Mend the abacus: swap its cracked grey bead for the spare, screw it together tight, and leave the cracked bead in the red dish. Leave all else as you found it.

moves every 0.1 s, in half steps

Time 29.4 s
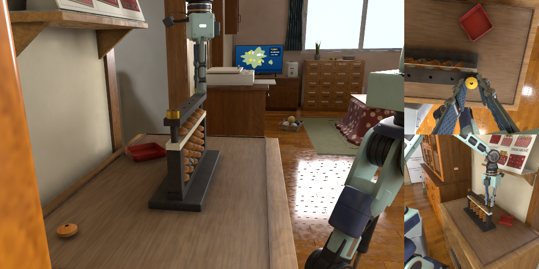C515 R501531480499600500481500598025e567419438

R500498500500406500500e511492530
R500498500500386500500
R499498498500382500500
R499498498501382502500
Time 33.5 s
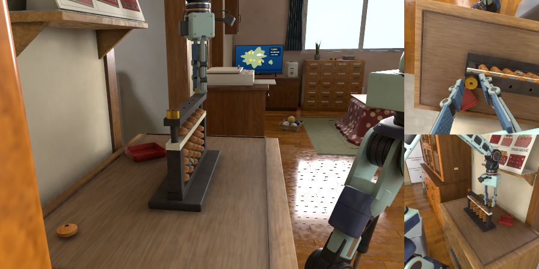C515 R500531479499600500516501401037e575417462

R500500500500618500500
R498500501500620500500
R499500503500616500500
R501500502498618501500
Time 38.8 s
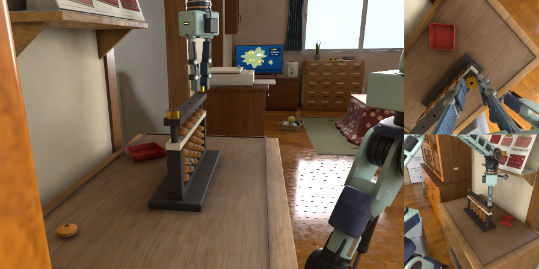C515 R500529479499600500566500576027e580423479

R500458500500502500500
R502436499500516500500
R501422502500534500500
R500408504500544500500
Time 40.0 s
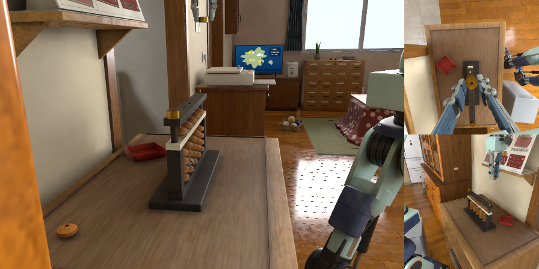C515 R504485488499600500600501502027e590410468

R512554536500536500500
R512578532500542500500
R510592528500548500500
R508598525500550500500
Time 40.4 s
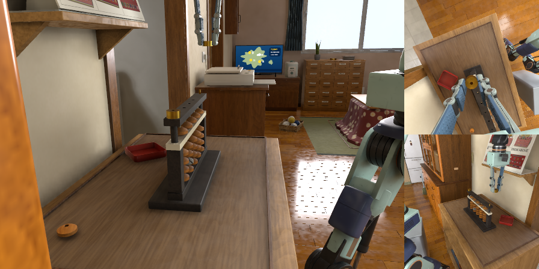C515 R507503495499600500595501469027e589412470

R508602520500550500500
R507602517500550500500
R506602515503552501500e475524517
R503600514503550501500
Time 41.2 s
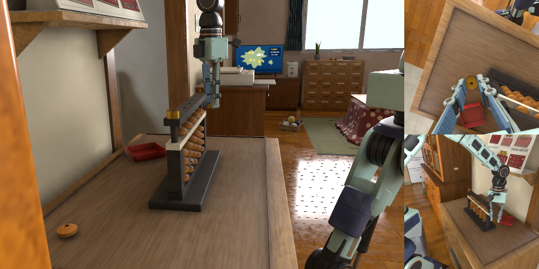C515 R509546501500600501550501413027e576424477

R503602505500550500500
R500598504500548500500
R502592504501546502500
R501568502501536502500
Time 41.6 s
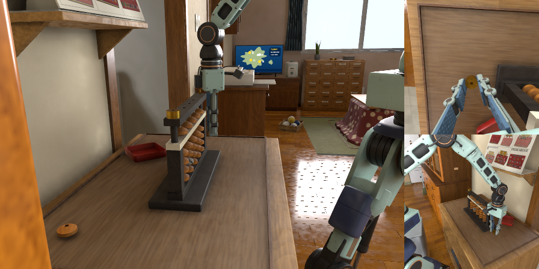C515 R509570502500600500511500401027e567435478

R500546500500524500500
R498522501500512500500
R500508500
hold
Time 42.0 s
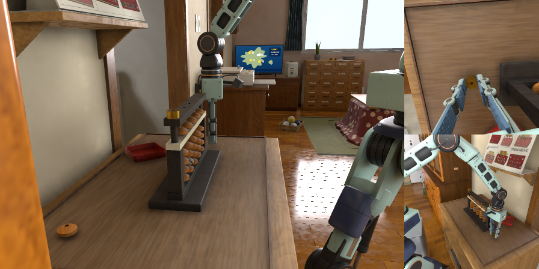C515 R509574502499600500503500400027e564439478

hold
R500508500
R502516499
R502520499
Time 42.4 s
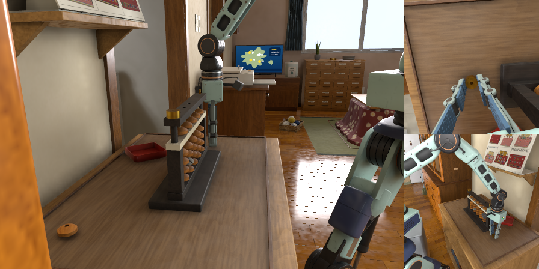C515 R509576502499600500503500400027e563440479

R499518498500500500510
R500510500
R500504500
hold
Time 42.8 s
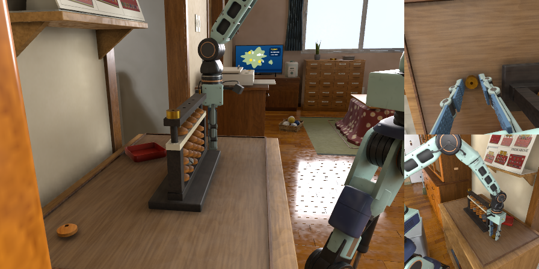C515 R509578502499600500503500400037e562442479

R500500500
hold
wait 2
R500486500
R500474500
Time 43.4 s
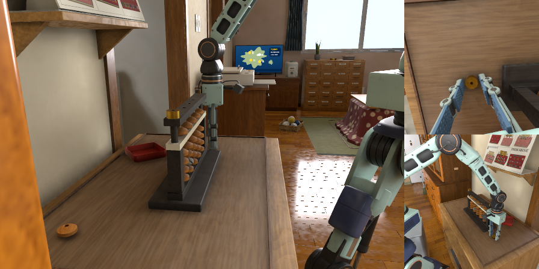C515 R509577502499600500503500400037e563441479

R500464500
R504462498500502500500
R517446493500520500500
R532430483500542500500
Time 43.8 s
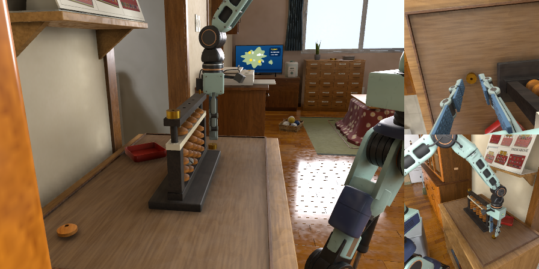C515 R511568501499600500497500400037e566434476

R536416470500556500500
R534410457499562498500e542428446
R525412444499564498500
R514418432499566498500
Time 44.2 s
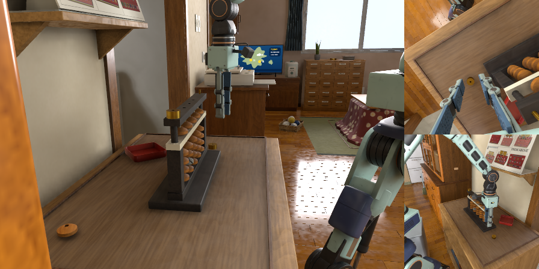C515 R517551494499600501459500409037e575418464

R502424418499566498500
R492434412499564498500
R484444409499564498500
R477450404497566499500
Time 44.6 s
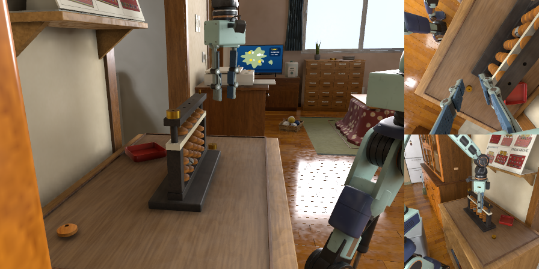C515 R516534474499600501417499444037e581409448

R471456400497566499500
R468462399499566498500
R466470400500564500500
R462474400500564500500
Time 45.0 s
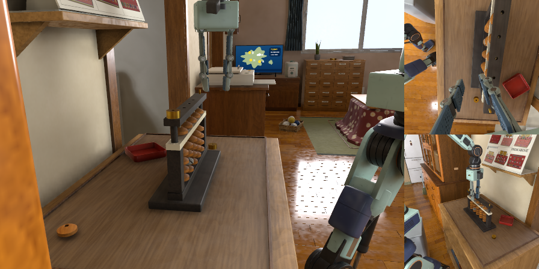C515 R509526452499600500400499490037e582407436

R458478398498566501500
R456484399498566501500
R454488400500564500500e476520458
R452492399500564500500e471524457
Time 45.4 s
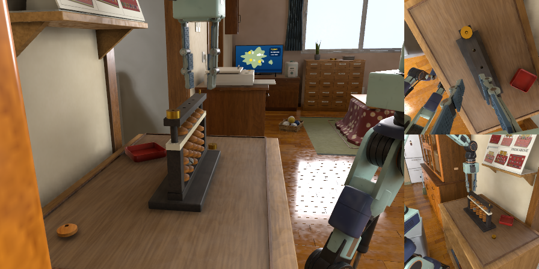C515 R501522432499600500406499533037e578410426

R452500403498564501500e470530450
R455504410498560501500
R466508430498548501500
R475512452498534501500
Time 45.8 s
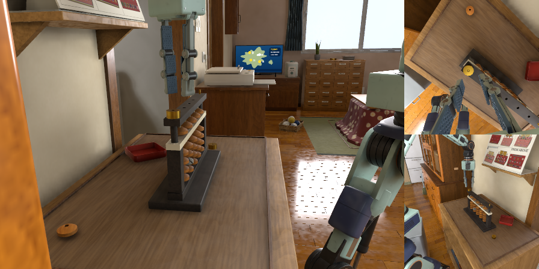C515 R490522411499600500432499574037e571417415

R487508480498518501500
hold
hold
hold
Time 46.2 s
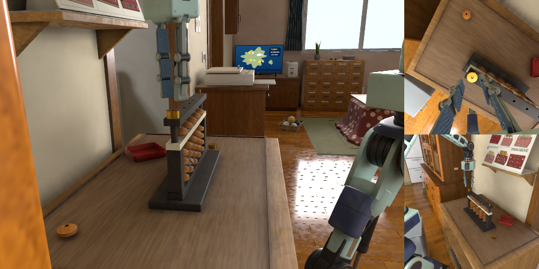C515 R488523408499600500439500579037e569419414

R498520501
R499538503
R499542503
R498532501
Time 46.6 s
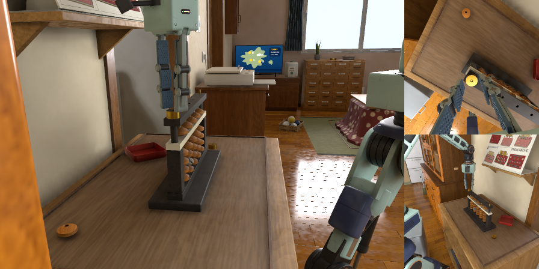C515 R488529408499600499439500579037e567421413

R500518500
hold
hold
R500498500500500500480
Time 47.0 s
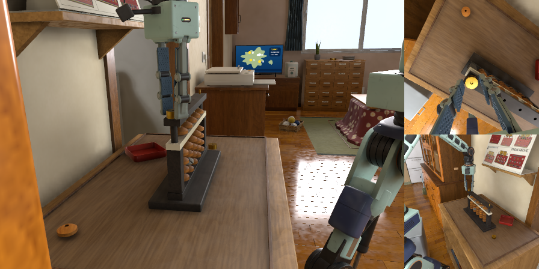C515 R488531408499600499439500579037e567422413

hold
hold
hold
hold
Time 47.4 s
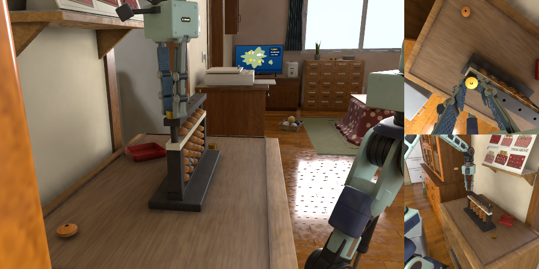C515 R488531408499600499439500579027e567422413

hold
hold
hold
R500500500501450502500
R500500500501400502500
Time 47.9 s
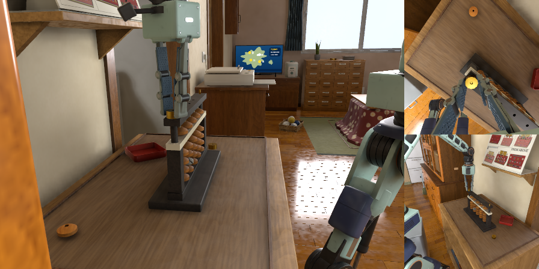C515 R488531408498600500421499561027e567422414

R500500500500380500500
R500500500502382499500
R500500500500380500500e492498536
R500500500500380500500
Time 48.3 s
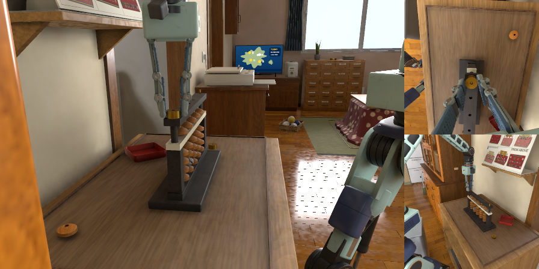C515 R487531408499600500403499475027e565421421

R500500500500382500500
R500500500500384500500
R500500500500382500500
R502500499500380500500e492506536
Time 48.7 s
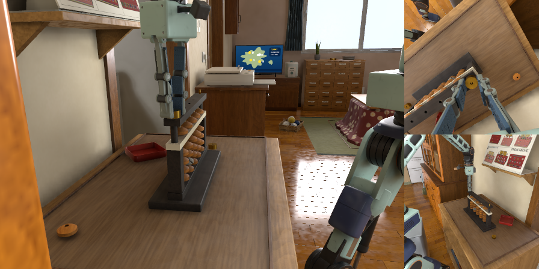C515 R487531408499600500458500409027e564421427

R502500499500382500500
R502500499502380499500
R502500499502384499500
R502500499502382499500
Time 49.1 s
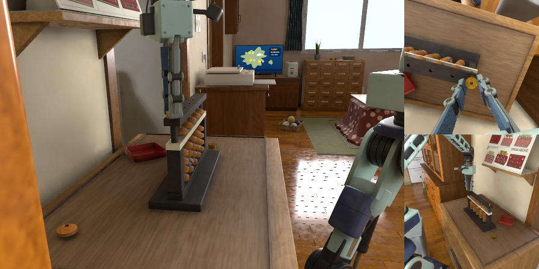C515 R487531408499600500544501410027e562423434

R502500499502380499500
R502500499502382499500e489512535
R502500499502382499500
R502500499500382500500
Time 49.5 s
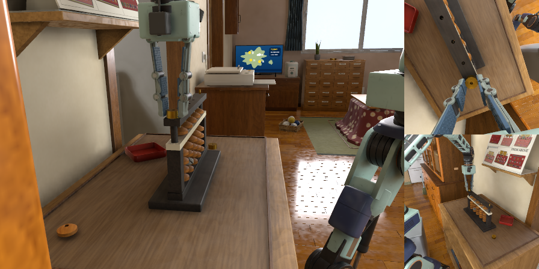C515 R487531408499600501598501479027e560425441

R502500499500380500500
R502500499500380500500
R502500499500382500500
R500500500500384500500e489522535
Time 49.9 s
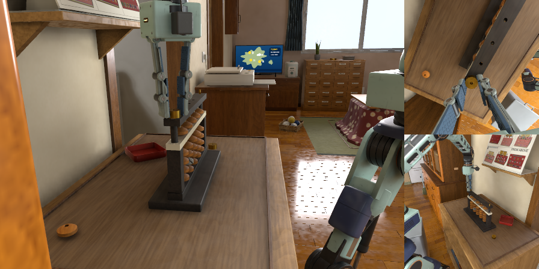C515 R488531407498600500578501563027e559428447

R500500500499382498500
R500500500499388498510
R500500500500428500500
R500500500500472500500
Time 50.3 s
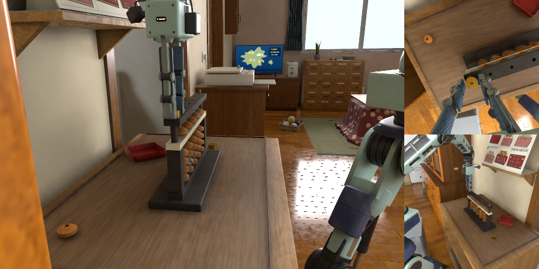C515 R488531407498600500523501597037e557432453

hold
hold
hold
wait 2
R500502500500550500500
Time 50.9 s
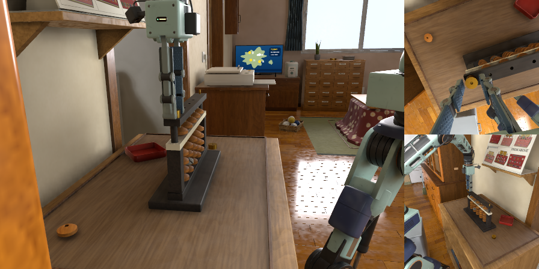C515 R488531408499600500522501598037e557432454

R502502499500598500500
R501500497500618500500e508482471
R500498500500618500500
R498500501500618500500
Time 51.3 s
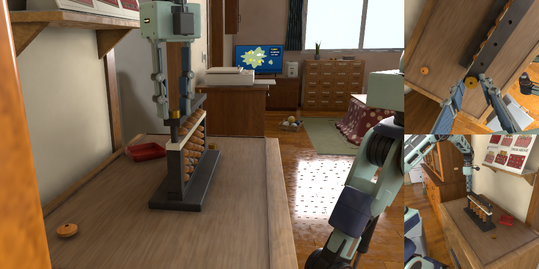C515 R488532407499600500585501552037e559428448

R500500500500620500500
R499500498500620500500
R498498501500618500500
R498498501500616500500e507490474
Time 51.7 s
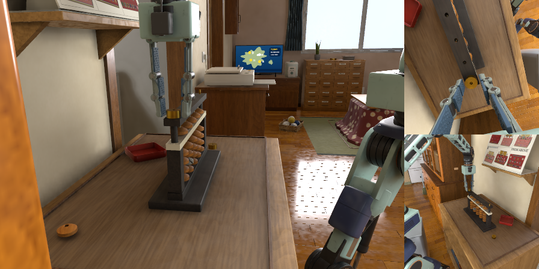C515 R488531407499600500597501476037e561425440

R500500500500618500500
R500500500500620500500
R500500500500618500500
R501500502500618500500
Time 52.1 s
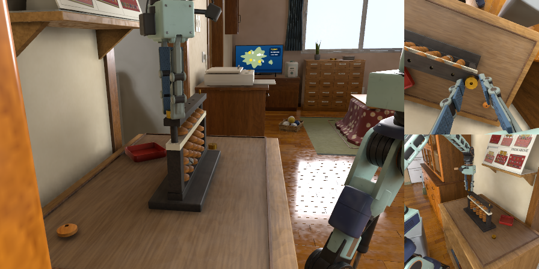C515 R487531408500600500531500405037e562423433

R499500503500616500500
R500500500500618500500e506494477
R500500500500620500500
R500500500500618500500
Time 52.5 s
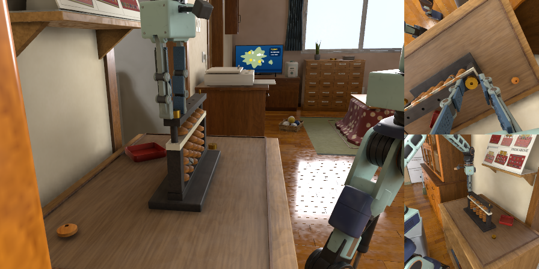C515 R487531408500600500446500416037e563422428

R500500500500618500500
R500500500500618500500
R501500502500618500500
R503500501501616502500
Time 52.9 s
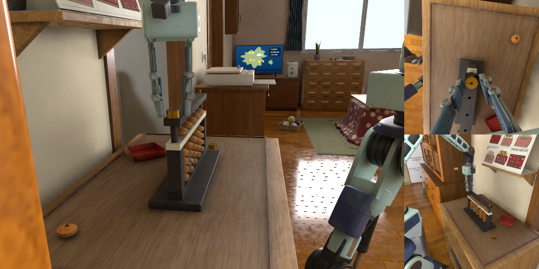C515 R487531408500600500400500490037e565421420

R502500499501618502500
R502500499500620500500e507502474
R500500500500612500500
R498500501500568500500
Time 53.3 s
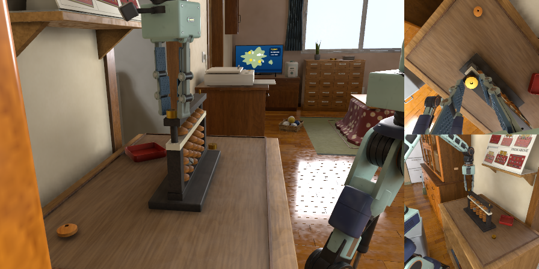C515 R488531408499600500429499571037e567421414

R500500500500522500480
R500500500
hold
hold
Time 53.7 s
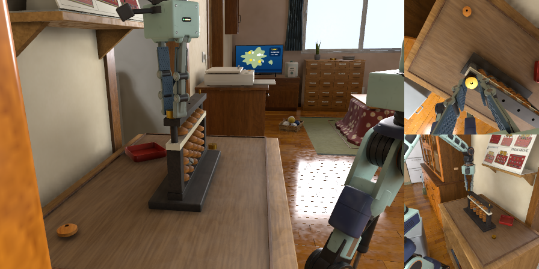C515 R488531408499600500436499577026e567422413

hold
hold
R500500500500492500500
R500500500500450500500
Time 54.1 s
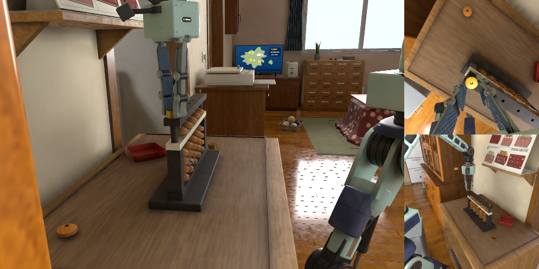C515 R488531408499600500435499576025e567422413

R500500500500406500500
R500500500500386500500
R500500500500382500500
R500500500500380500500
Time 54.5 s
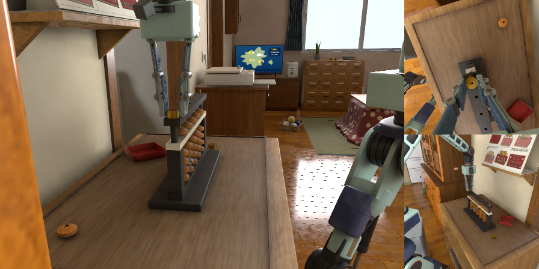C515 R487531408499600500400499506025e566421419

R500500500500382500500e492500536
R500500500500382500500
R500500500500380500500
R502500499500382500500
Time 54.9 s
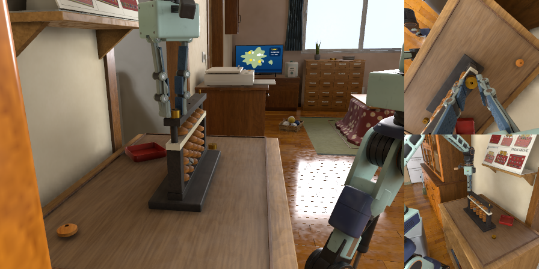C515 R487531408499600500425499434025e564421426

R502500499500382500500
R502500499502384499500
R502500499502384499500e491508534
R502500499500380500500
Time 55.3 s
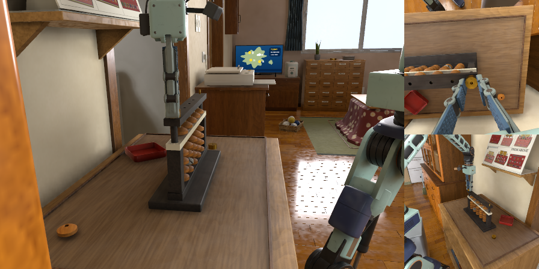C515 R487531408499600500514500401025e562422433

R502500499500380500500
R502500499502382499500
R502500499502382499500
R503500501500384500500
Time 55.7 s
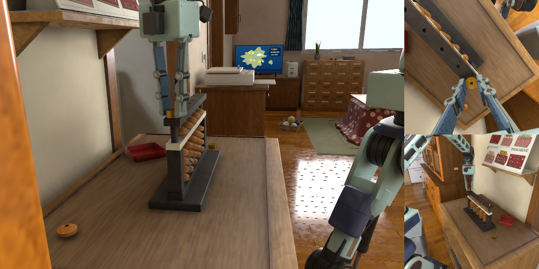C515 R487531408499600500581501441025e561425439

R503500501500382500500
R503500501500382500500e492516536
R503500501500382500500
R503500501500382500500
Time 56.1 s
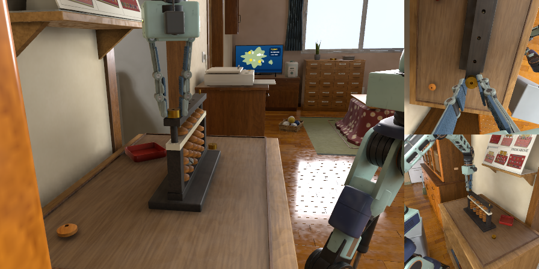C515 R488531407499600500593501536025e559428446

R503500501500380500500
R501500502500380500500
R501500502500388500512e490524532
R500500500500430500500
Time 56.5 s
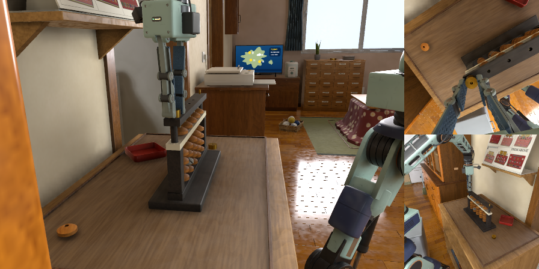C515 R488531407499600500540501591025e557432453

R500500500500472500500
hold
hold
hold
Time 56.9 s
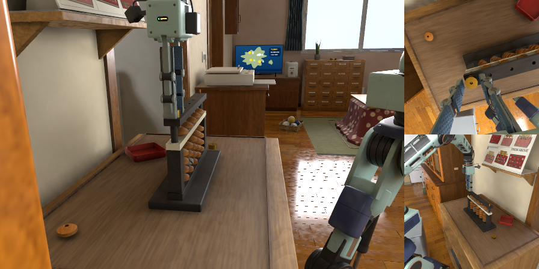C515 R488531408499600500520500598037e557432454

hold
hold
R500500500500548500500
R500500500500598500500
R499500498500618500500
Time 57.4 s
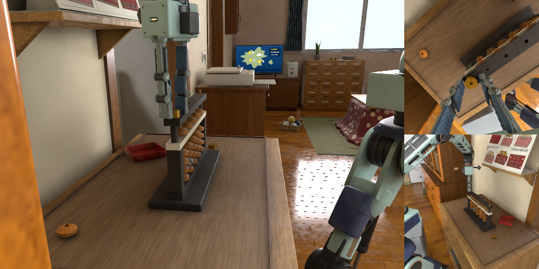C515 R488531407499600500562501578037e558430451

R499500498500618500500
R500500500500616500500e507484474
R500500500500618500500
R500500500500620500500
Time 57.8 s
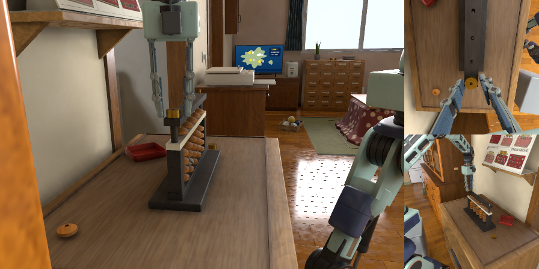C515 R488531408499600500600501500037e559427444

R499498498500620500500
R500498500500616500500
R499500503500618500500
R498500501500620500500e507492474
